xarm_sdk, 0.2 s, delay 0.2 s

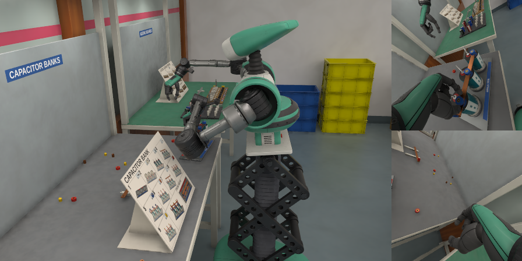R 524 -497 223, 1 0 -100, 76 65 1, 16, tips 15 25 124, 15 69 125, 6 44 74, -10 40 66, -21 39 59. L 336 -157 141, -1 -1 -100, -56 83 0, 8, tips 4 -31 124, 25 -63 126, 6 -45 69, -10 -42 62, -22 -41 56. Base. Camera 58 1493 784, 15 -92 -36, -99 -15 -3
right.set_servo_cartesian([524.1, -497.1, 223.1, 179.4, 0.6, 130.3])
right.set_gripper_position(143)
right.move_thumb(15.3, 25.2, 124.1)
right.move_index(15.2, 69.1, 125.2)
right.move_middle(6.3, 43.7, 74.2)
right.move_ring(-9.7, 40.1, 66.0)
right.move_little(-21.2, 39.3, 59.1)
left.set_servo_cartesian([335.8, -156.7, 141.4, -179.8, -0.8, -146.1])
left.set_gripper_position(70)
left.move_thumb(4.5, -31.1, 124.5)
left.move_index(25.4, -63.0, 125.5)
left.move_middle(6.3, -45.1, 69.3)
left.move_ring(-9.7, -41.6, 61.9)
left.move_little(-22.0, -40.7, 55.8)
base.move(0.0, 0.0, 0.0)

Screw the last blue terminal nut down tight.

right.set_servo_cartesian([524.0, -496.8, 223.4, 179.5, 0.6, 130.3])
right.set_gripper_position(145)
right.move_thumb(15.1, 25.0, 124.1)
right.move_index(15.0, 68.9, 125.2)
right.move_middle(6.1, 43.9, 73.7)
right.move_ring(-9.8, 40.1, 65.5)
right.move_little(-21.0, 39.3, 59.2)
left.set_servo_cartesian([335.5, -156.4, 141.3, -179.8, -0.8, -146.2])
left.set_gripper_position(10)
left.move_thumb(16.7, -36.9, 122.5)
left.move_index(16.6, -54.9, 123.6)
left.move_middle(6.3, -45.1, 68.5)
left.move_ring(-9.7, -41.6, 62.1)
left.move_little(-21.8, -40.8, 55.8)
base.move(-0.1, 0.0, 0.0)
